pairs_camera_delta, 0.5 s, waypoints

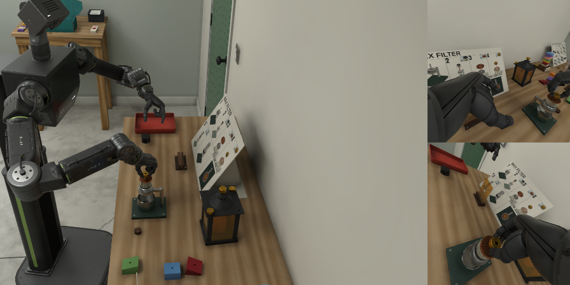R -247 114 1452, -8 80 59, 73 -36 59, 15, tips 13 26 104, 19 55 106, 5 52 105, -9 36 47, -18 35 42. L -240 -91 1617, -11 98 -19, -99 -10 3, 37, tips 12 -5 105, 13 -73 106, 6 -37 62, -8 -33 55, -18 -32 50. Base. Camera 1096, 7 -83 -56

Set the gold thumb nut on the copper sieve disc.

R: position x=-1 y=+3 z=+2 rotation rx=-0.4 ry=+4.7 rz=+3.2 grip=-15 thumb thumb_x=+3 thumb_y=+24 thumb_z=-10 index index_x=-2 index_y=-14 index_z=-4 middle middle_x=+0 middle_y=-11 middle_z=-4 ring ring_x=+0 ring_y=+0 ring_z=+0 little little_x=+1 little_y=-1 little_z=+1 | L: position x=+0 y=+0 z=+0 grip=+1 thumb thumb_x=+0 thumb_y=+0 thumb_z=+0 index index_x=+0 index_y=+0 index_z=+0 middle middle_x=+0 middle_y=+0 middle_z=+0 ring ring_x=+0 ring_y=+0 ring_z=+0 little little_x=+0 little_y=+0 little_z=+0 | base forward=+0 left=+0 turn_left=+0.0
